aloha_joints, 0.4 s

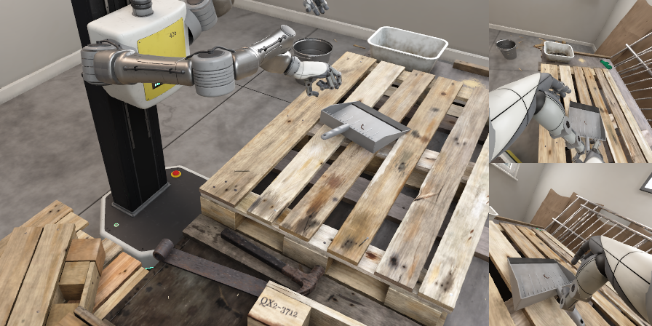R joints 101 20 -80 94 -143 60 -89, 598 249 289, 33 31 -89, 80 40 44, 34, tips 14 16 125, 16 86 126, 6 47 80, -11 43 71. L joints 93 94 -47 125 -96 110 -20, 488 348 513, 72 -22 -66, 3 -94 34, 104, tips 9 10 133, 25 -112 135, 7 -113 135, -11 -113 131. Torso joints 559. Camera 1107 -1015 1095, -42 64 -64, 84 55 0
[1.622, 1.646, -0.823, 2.174, -1.675, 1.915, -0.346, 1.00, 0.009, 0.010, 0.133, 0.025, -0.112, 0.135, 0.007, -0.113, 0.135, -0.011, -0.113, 0.131, 1.761, 0.341, -1.399, 1.645, -2.500, 1.047, -1.548, 0.33, 0.014, 0.016, 0.125, 0.016, 0.086, 0.126, 0.006, 0.047, 0.080, -0.011, 0.043, 0.071, 0.559]

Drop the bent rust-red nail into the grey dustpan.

done
